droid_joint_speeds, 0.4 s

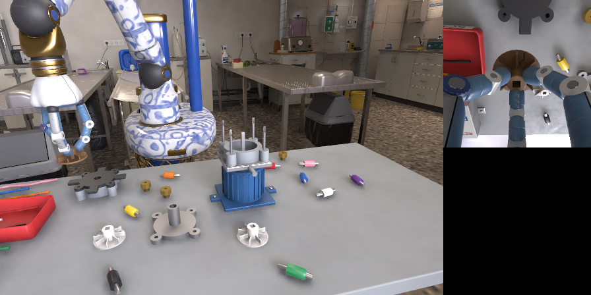R joints 43 24 21 100 -10 59 -77, 469 -197 958, -1 1 -100, 52 86 0, 16, tips 0 -17 146, 14 8 146, -14 8 146. Torso joints 495. Base. Camera 1085 -8 1160, -91 21 -36, 23 97 -3

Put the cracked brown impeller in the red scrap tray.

[0.30, 0.37, -0.14, -0.36, -0.06, -0.02, -0.45, 0.99, 0.000, 0.000, 0.000, 0.000, 0.000, 0.000, 0.000, 0.000, 0.000, 0.000, 0.000, 0.000, 0.000]
